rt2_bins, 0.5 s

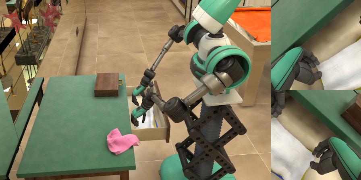R 358 -296 723, -18 5 -98, 98 10 -18, 18, tips 15 31 124, 21 63 125, 4 63 125, -12 63 122, -27 65 109. L 380 -101 721, -18 -6 -98, -98 11 18, 19, tips 15 -30 124, 21 -64 125, 4 -64 125, -13 -64 122, -28 -65 109. Base. Camera 531 1254 1806, -8 -84 -53, -100 9 0

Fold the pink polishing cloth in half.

0 115 128 160 128 121 128 177 128 126 128 128 131 128 128 131 128 128 131 128 128 131 128 115 128 159 127 121 128 178 128 130 128 128 126 128 128 126 128 128 126 128 128 126 128 128 128 128
